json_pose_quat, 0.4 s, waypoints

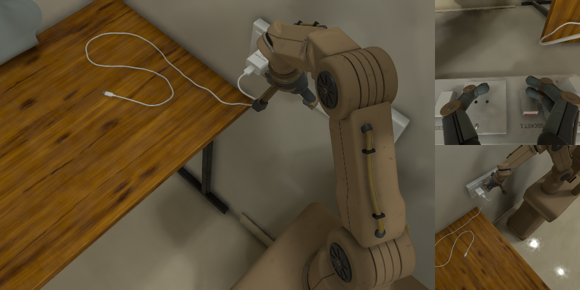R 353 -248 195, 0 -41 -91, 100 0 0, 52, tips 0 -34 111, 10 32 111, -10 33 111. Camera 87 298 932, 33 -40 -85, -72 -69 4
{"arm": {"position": [0.353, -0.248, 0.195], "rotation": [0.146, 0.692, 0.691, -0.149], "gripper": 0.052, "thumb": [0.000, -0.034, 0.111], "index": [0.010, 0.032, 0.111], "middle": [-0.010, 0.033, 0.111]}}

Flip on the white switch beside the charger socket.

{"arm": {"position": [0.369, -0.189, 0.243], "rotation": [0.148, 0.693, 0.691, -0.146], "thumb": [0.000, -0.034, 0.110], "index": [0.010, 0.033, 0.111], "middle": [-0.010, 0.032, 0.111]}}
